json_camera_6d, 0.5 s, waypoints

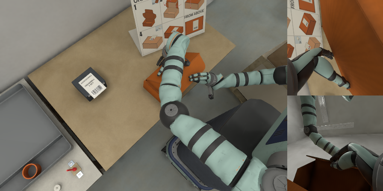R 211 -71 782, -99 9 -12, 8 -32 -95, 2, tips 8 34 104, 18 45 106, 6 52 107. L 75 -128 848, -44 69 58, -12 59 -80, 81, tips 14 10 103, 17 -90 104, 3 -89 105. Base. Camera 858, 5 -34 -94
{"right": {"position": [0.211, -0.071, 0.782], "rotation": [0.126, 0.944, -0.305, 0.082, -0.316, -0.945], "gripper": 0.002, "thumb": [0.008, 0.034, 0.104], "index": [0.018, 0.045, 0.106], "middle": [0.006, 0.052, 0.107]}, "left": {"position": [0.075, -0.128, 0.848], "rotation": [0.888, 0.424, 0.178, -0.123, 0.592, -0.797], "gripper": 0.081, "thumb": [0.014, 0.010, 0.103], "index": [0.017, -0.090, 0.104], "middle": [0.003, -0.089, 0.105]}, "base": [0.000, 0.000, 0.000]}

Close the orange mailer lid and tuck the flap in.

{"right": {"position": [0.212, -0.062, 0.795], "rotation": [0.117, 0.892, -0.437, -0.055, -0.434, -0.899], "gripper": 0.029, "thumb": [0.013, 0.016, 0.104], "index": [0.017, 0.061, 0.105], "middle": [0.005, 0.063, 0.105]}, "left": {"position": [0.076, -0.128, 0.849], "rotation": [0.885, 0.432, 0.176, -0.131, 0.591, -0.796], "gripper": 0.081, "thumb": [0.013, 0.008, 0.104], "index": [0.019, -0.088, 0.105], "middle": [0.003, -0.088, 0.106]}, "base": [0.000, 0.000, 0.000]}
